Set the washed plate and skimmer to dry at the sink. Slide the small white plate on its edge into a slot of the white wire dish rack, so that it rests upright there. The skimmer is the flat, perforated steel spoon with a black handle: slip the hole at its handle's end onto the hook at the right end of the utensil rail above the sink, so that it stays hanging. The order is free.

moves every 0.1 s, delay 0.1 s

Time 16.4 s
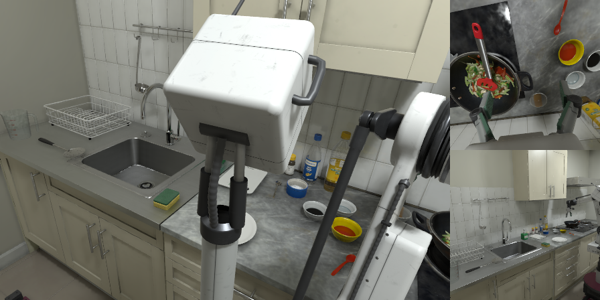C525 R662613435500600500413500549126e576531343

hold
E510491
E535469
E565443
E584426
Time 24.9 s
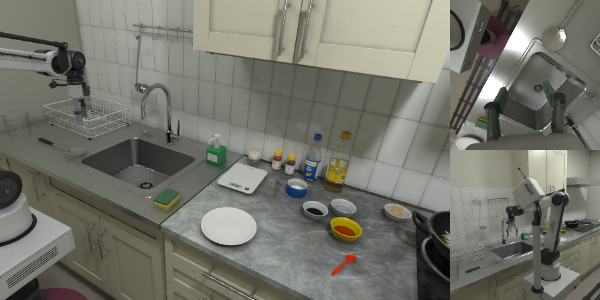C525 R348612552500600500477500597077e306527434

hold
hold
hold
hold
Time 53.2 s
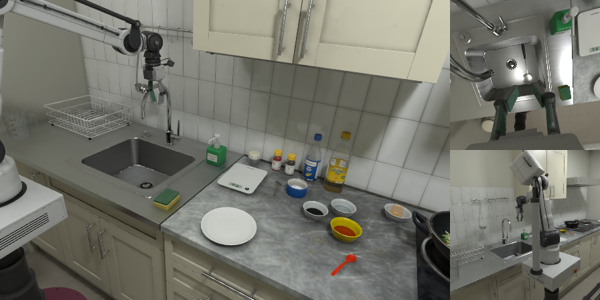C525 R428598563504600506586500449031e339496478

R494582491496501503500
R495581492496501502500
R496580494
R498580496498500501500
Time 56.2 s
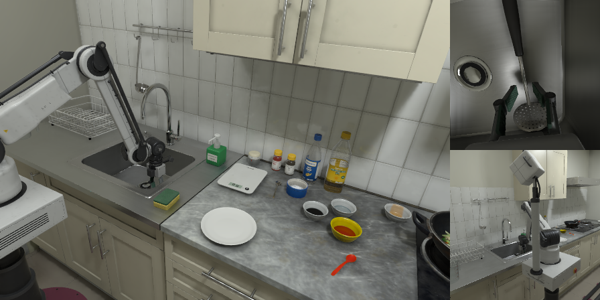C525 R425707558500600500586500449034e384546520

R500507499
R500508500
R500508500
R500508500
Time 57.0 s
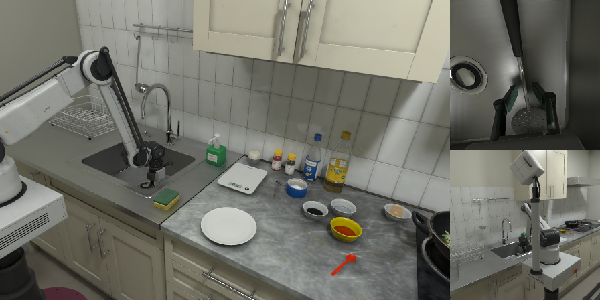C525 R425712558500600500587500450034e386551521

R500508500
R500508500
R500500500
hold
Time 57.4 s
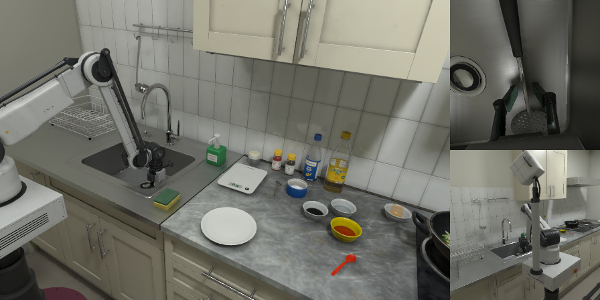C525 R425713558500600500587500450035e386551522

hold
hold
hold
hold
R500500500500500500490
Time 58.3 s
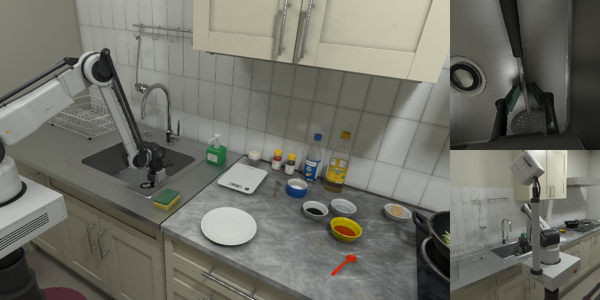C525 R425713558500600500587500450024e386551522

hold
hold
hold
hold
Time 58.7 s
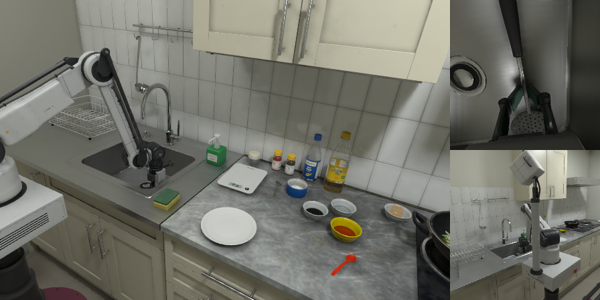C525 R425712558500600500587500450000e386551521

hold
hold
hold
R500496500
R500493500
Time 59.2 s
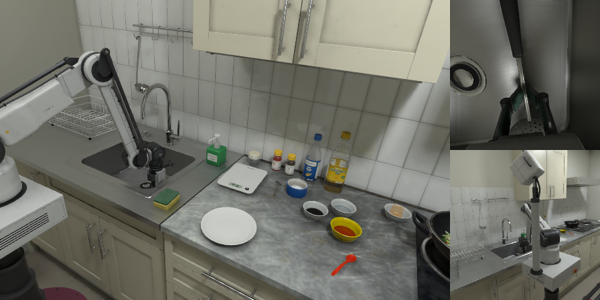C525 R425712558500600500587500450000e386551521

R499490500
R499489500
hold
hold
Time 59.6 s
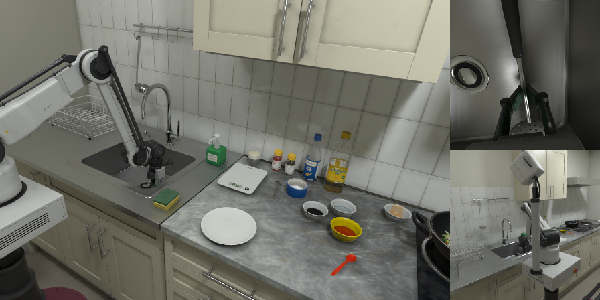C525 R424709558500600500587500450000e385548521

R501498500
hold
R500499500
hold
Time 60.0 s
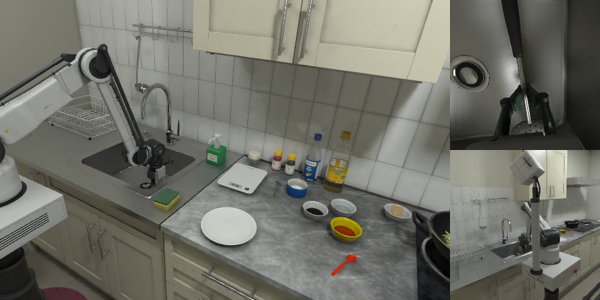C525 R425709558500600500587500450000e384548520

hold
R501500502
R503500505
R505500508
R506500510
R506500511
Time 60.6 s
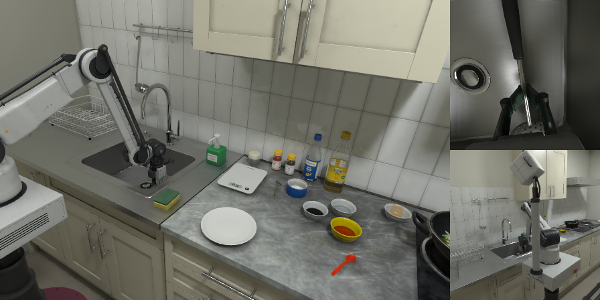C525 R426709560500600500587500450000e384548521

R506500511
R504500508
R503500505
hold
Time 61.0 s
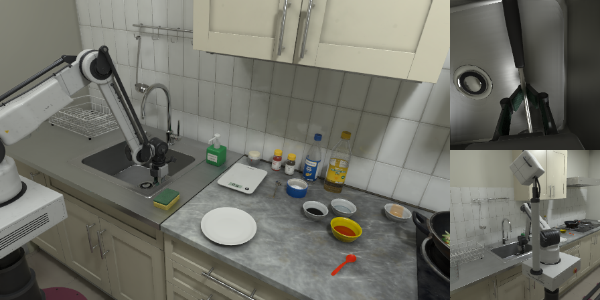C525 R427709563500600500587500450000e384549522

hold
R500499500
hold
R499500498
R499500497
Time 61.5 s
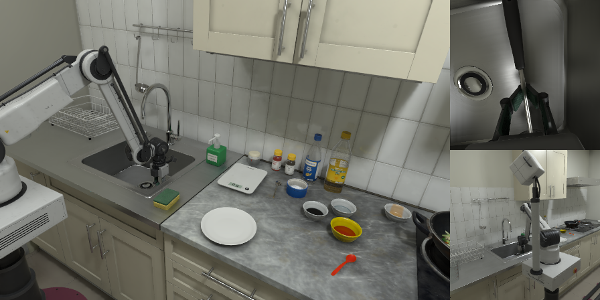C525 R427709563500600500587500450000e384549522

hold
hold
hold
hold
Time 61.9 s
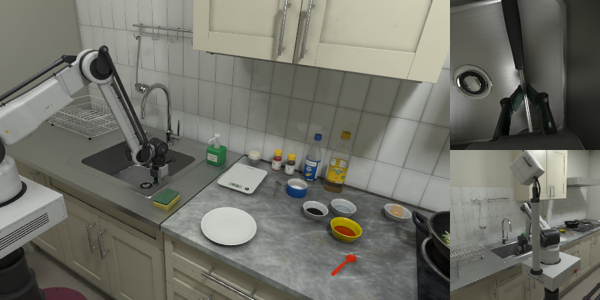C525 R427709562500600500587500450000e384549521

hold
R499500501500498500500
R498499501500496500500
R497499501500493500500
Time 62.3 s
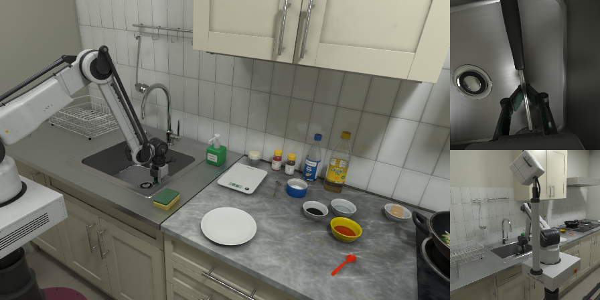C525 R427709562500600500587500451000e384549522

R497498501500491500500
R496499501500490500500
R496498501500490500500
R496498501500490500500
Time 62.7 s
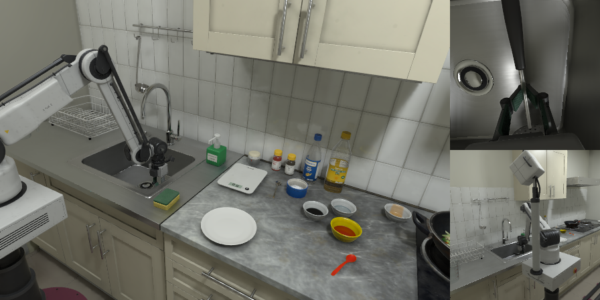C525 R426708563500600500592500460000e384549522

R496498501500489500500
R496499501500489500500
R496499501500489500500
R497498501500490500500
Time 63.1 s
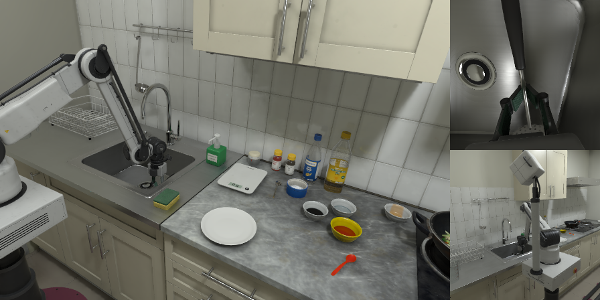C525 R425708563500600500596500471000e383548522

R497498501500491500500
R497498501500493500500
R498499501500494500500
hold
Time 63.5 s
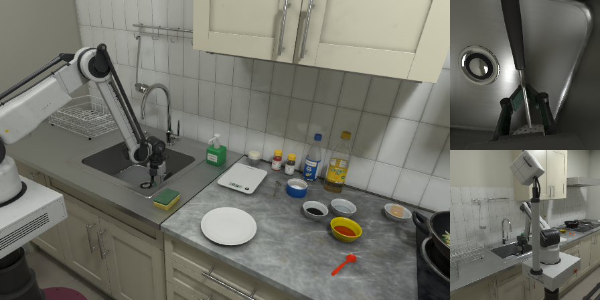C525 R424708563500600500598500481000e382548522

hold
hold
hold
E491496
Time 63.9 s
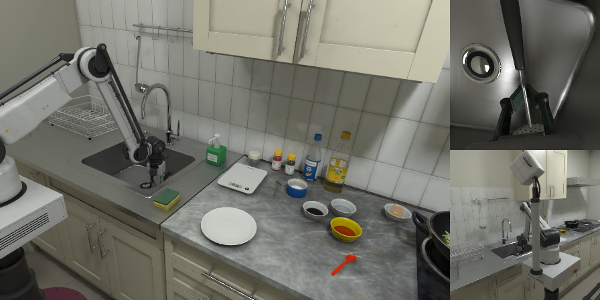C525 R424708564500600500599500483000e382548523

E468487
E439477
E421470
E424471
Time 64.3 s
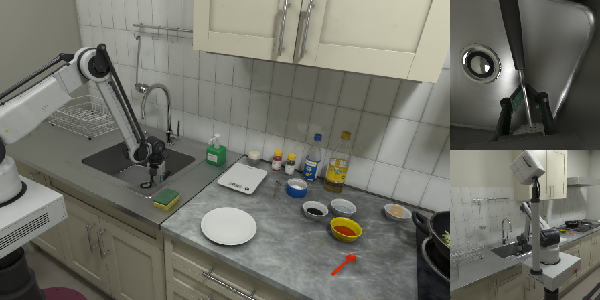C525 R424708564500600500599500483000e382548523

E448480
hold
hold
hold
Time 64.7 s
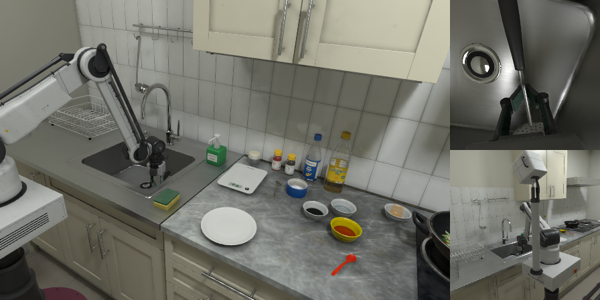C525 R424708564500600500599500483000e382548523

hold
hold
hold
R500493500
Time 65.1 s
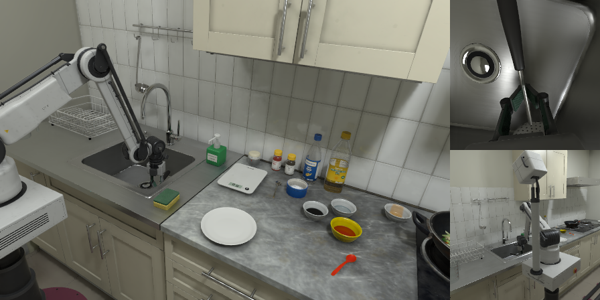C525 R424708564500600500599500483000e382548523

R500485500
R500475500
R500469500
R501464500
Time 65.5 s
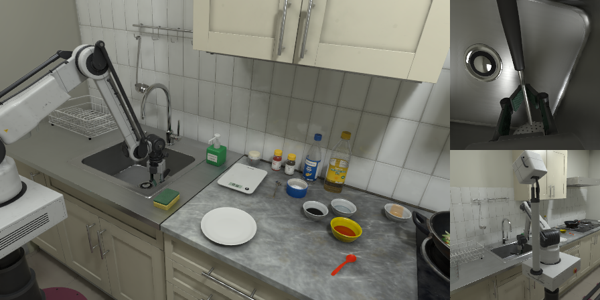C525 R424702564500600500599500483000e380542520

R501460501
R501458501
R501457501
R501456500
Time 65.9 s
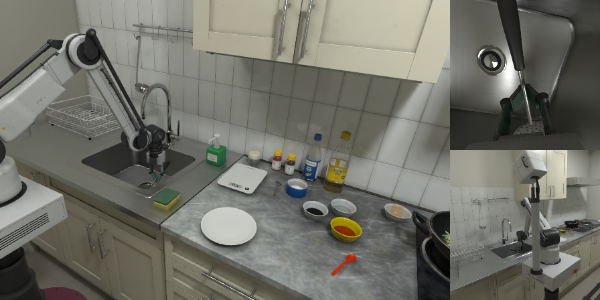C525 R424689564500600500599500483000e375532515

R502456500
R502456500
R502457501500501500500
R502457501500504500500
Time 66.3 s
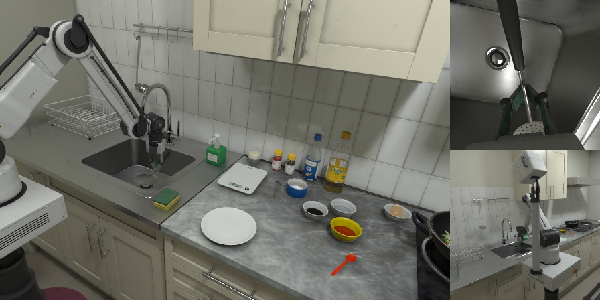C525 R425673564500600500599500483000e369522509

R503458502500507500500
R505459502500510500500
R506461502500513500500
R507462501500514500500
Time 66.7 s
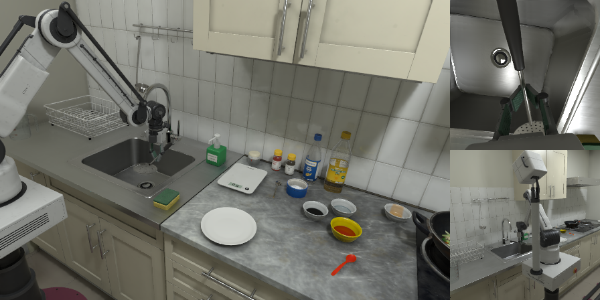C525 R426661564500600500597500475000e364515503

R507463501500514500500
R506467502500513500500
R505471502500511500500
R504477501501509500500
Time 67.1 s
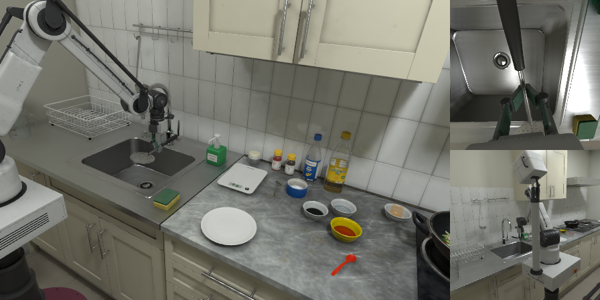C525 R428648564499600500591500459000e360510498

R503482501501507500500
R502489500
hold
hold
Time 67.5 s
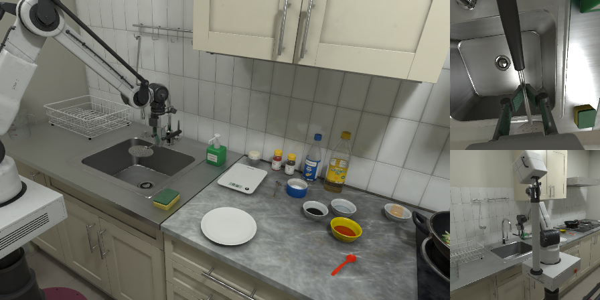C525 R429643563500600500589500453000e358508496

hold
R500493501
R500485501
R500476501
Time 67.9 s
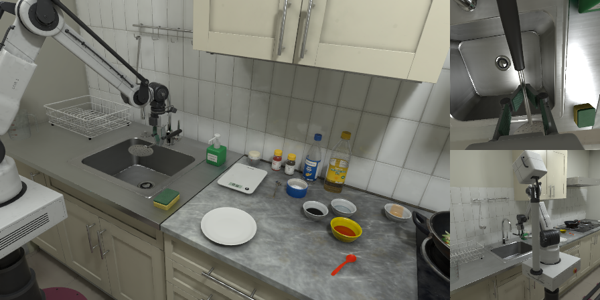C525 R429642564500600500589500453000e357508495

R500469501
R500462502
R500456502
R500450502
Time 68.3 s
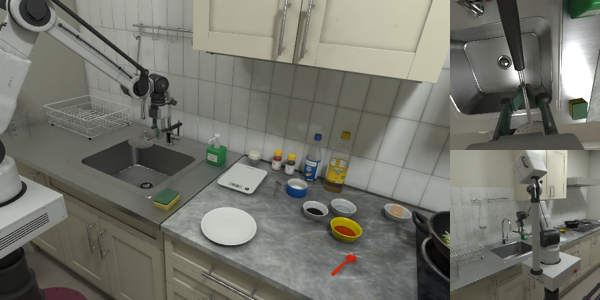C525 R429630564500600500589500453000e353504491

R501446502
R501443502500501500500
R500442502
R500442503
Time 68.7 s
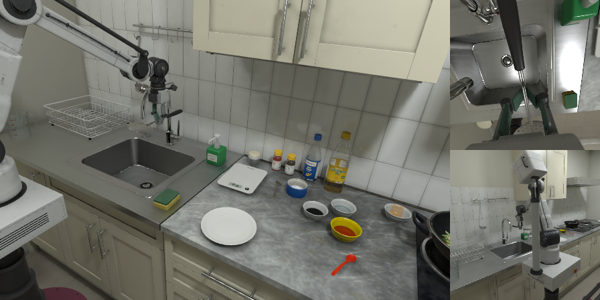C525 R430612565500600500588500453000e346500485

R500442503
R500443503
R500443502
R500443502
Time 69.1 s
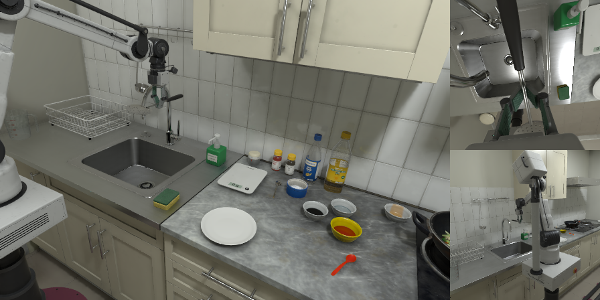C525 R430593566500600500588500453000e342497481

R500442502
R501443504500501499500
R501443505
R501445508
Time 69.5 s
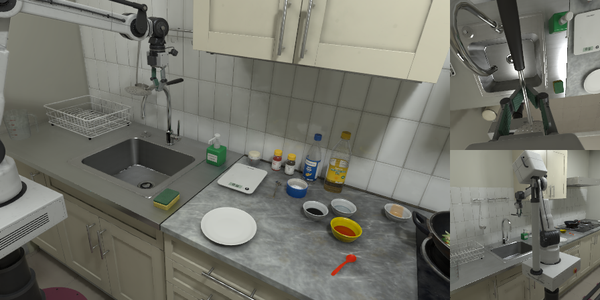C525 R431571567500600500588500452000e339496479

R501446510500500500500
R502448512
R502449513
R502451515
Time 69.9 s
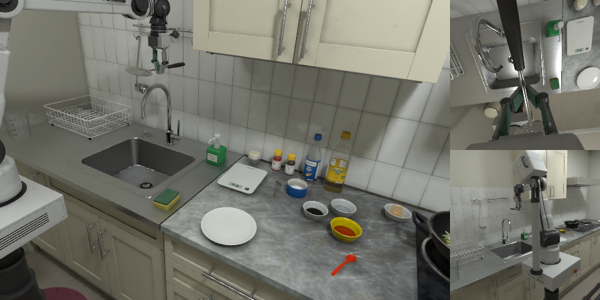C525 R433556570500600500588500452000e341497481

R502452517
R502455517
R502458516
R501463514
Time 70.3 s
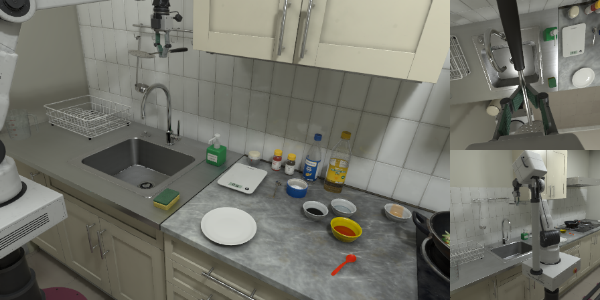C525 R436539575500600500588500452000e346500486

R501469513
R501476510
R501482507
R500489504
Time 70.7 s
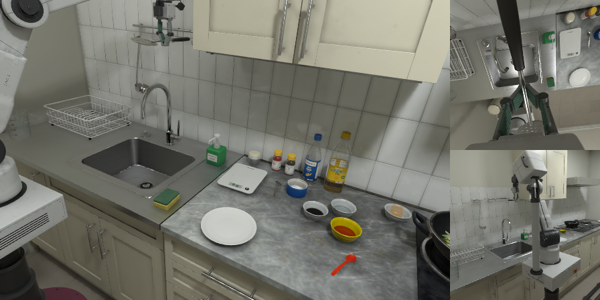C525 R437531578500600500588500452000e351503491

hold
hold
hold
hold
R501501503500500498500
